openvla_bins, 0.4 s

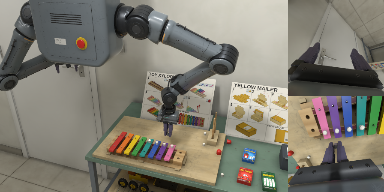R 122 185 1434, 3 89 46, -93 -14 33, 13. L -459 -159 1713, -9 57 82, -97 13 -20, 94. Base. Camera 944, -3 -89 -46

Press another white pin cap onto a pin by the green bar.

55 129 142 128 128 128 0 128 128 128 128 128 128 255 128 128 128
